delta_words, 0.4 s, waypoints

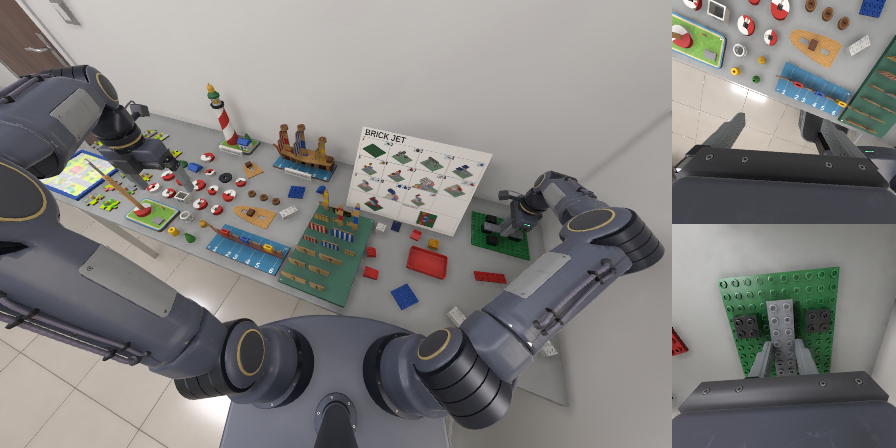R 608 677 440, 0 100 1, 34 -1 94, 31. L -428 409 397, 0 100 0, 100 0 -6, 110. Base. Camera 716, 0 83 56, 100 0 0

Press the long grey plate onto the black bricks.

R near 1 tipaway 0 open 15 L up 1 near 1 tipaway 0 B500500500
